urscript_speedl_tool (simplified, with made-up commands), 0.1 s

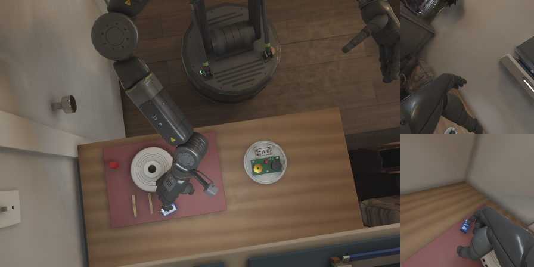R -54 935 -72, 20 93 -29, -81 -1 -59, 37, tips 15 11 124, 15 83 126, 7 43 74, -10 40 66, -21 39 60. L 374 665 245, -52 5 -85, -85 -4 52, 96, tips 15 12 123, 21 -106 124, 4 -106 125, -13 -107 122, -28 -104 102. Base. Camera 1826, 0 99 13, 100 0 0

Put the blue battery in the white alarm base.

right: speedl(in_tool([-0.022, 0.130, 0.046, -0.08, 0.14, 0.32]), a=5)
right: rq_move(157)
right: set_thumb([0.000, 0.000, 0.000])
right: set_index([0.000, 0.000, 0.000])
right: set_middle([0.000, 0.000, 0.000])
right: set_ring([0.000, 0.000, 0.000])
right: set_little([0.000, 0.000, 0.000])
left: speedl(in_tool([0.000, 0.000, 0.000, 0.00, 0.00, 0.00]), a=5)
left: rq_move(0)
left: set_thumb([0.000, 0.000, 0.000])
left: set_index([0.000, 0.000, 0.000])
left: set_middle([0.000, 0.000, 0.000])
left: set_ring([0.000, 0.000, 0.000])
left: set_little([0.000, 0.000, 0.000])
set_base([0.000, 0.000, 0.00])
